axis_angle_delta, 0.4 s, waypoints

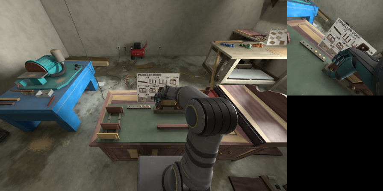R 516 67 238, -8 17 -98, 100 2 -8, 30, tips 13 18 104, 20 60 105, 5 61 105. Base. Head 0 45. Camera 21 159 806, 71 0 -71, 0 -100 0

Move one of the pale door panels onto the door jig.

position: 0.0 -15.0 4.4; rotation: -0.93 -0.35 -0.10 5.5; gripper: 3.0; thumb: 0.0 0.0 0.0; index: 0.0 0.0 0.0; middle: 0.0 -0.1 0.0
base: 0.0 0.0 0.0
